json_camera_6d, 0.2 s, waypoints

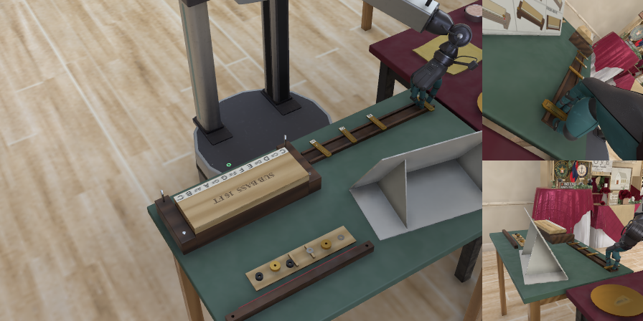R 579 -185 1977, 6 70 71, -88 38 -30, 20, tips 14 30 122, 24 65 123, 6 65 123, -8 31 78, -19 32 70. Base. Camera 1334, -7 -70 -71
{"arm": {"position": [0.579, -0.185, 1.977], "rotation": [0.479, 0.606, -0.635, -0.876, 0.379, -0.299], "gripper": 0.020, "thumb": [0.014, 0.030, 0.122], "index": [0.024, 0.065, 0.123], "middle": [0.006, 0.065, 0.123], "ring": [-0.008, 0.031, 0.078], "little": [-0.019, 0.032, 0.070]}, "base": [0.000, 0.000, 0.000]}

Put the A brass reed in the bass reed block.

{"arm": {"position": [0.579, -0.185, 1.977], "rotation": [0.479, 0.606, -0.635, -0.876, 0.379, -0.299], "gripper": 0.015, "thumb": [0.015, 0.033, 0.122], "index": [0.024, 0.060, 0.122], "middle": [0.006, 0.062, 0.123], "ring": [-0.009, 0.031, 0.078], "little": [-0.018, 0.032, 0.071]}, "base": [0.000, 0.000, 0.000]}
